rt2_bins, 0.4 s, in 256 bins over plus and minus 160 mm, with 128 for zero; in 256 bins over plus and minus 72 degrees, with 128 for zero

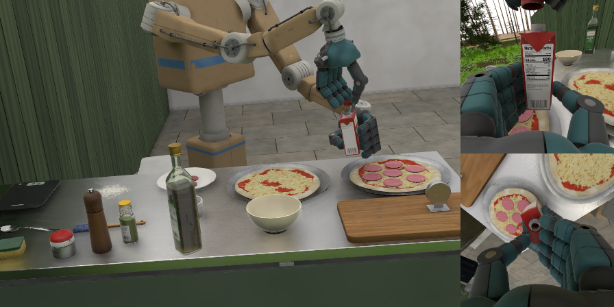R 703 -38 267, 8 13 -99, -99 -6 -9, 16, tips 0 -27 180, 43 15 184, 14 15 184, -14 15 184, -43 15 184. L 718 -25 115, 52 -85 -7, -85 -51 -14, 41, tips 0 38 180, 43 -29 183, 14 -29 183, -14 -29 183, -43 -29 183. Camera 1755 -1454 741, -71 62 -34, 68 73 -10

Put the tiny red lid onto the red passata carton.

0 130 118 119 128 128 128 253 128 128 128 128 128 128 128 128 128 128 128 128 128 128 128 128 128 128 128 128 128 212 128 128 128 128 128 128 128 128 128 128 128 128 128 128 128
